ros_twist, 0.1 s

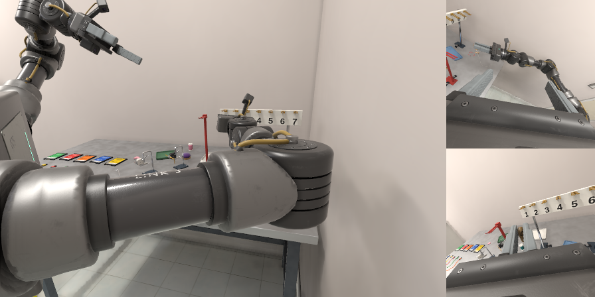R 677 106 1107, 46 89 0, 88 -46 -14, 12. L 372 146 1319, 56 -70 -44, -63 -71 33, 110. Base. Camera 213 -534 1267, 53 79 -32, 83 -56 -2

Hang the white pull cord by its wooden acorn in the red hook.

right_twist: {linear: {x: -0.160, y: 0.116, z: 0.028}, angular: {x: 0.45, y: -0.44, z: 0.31}}
right_gripper: {position: 0.000}
left_twist: {linear: {x: 0.000, y: 0.000, z: 0.000}, angular: {x: 0.00, y: 0.00, z: 0.00}}
left_gripper: {position: 0.110}
cmd_vel: {linear: {x: 0.000, y: 0.000}, angular: {z: 0.00}}
